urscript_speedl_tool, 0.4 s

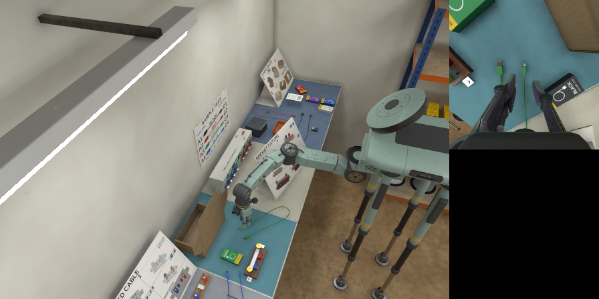R -13 1451 932, 0 100 0, -50 0 87, 32. Base. Camera 1517, -6 70 71, 100 8 0

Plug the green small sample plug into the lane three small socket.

speedl(in_tool([0.007, 0.000, 0.065, 0.00, 0.00, 0.06]), a=5)
rq_move(187)
set_base([0.000, 0.000, 0.000])
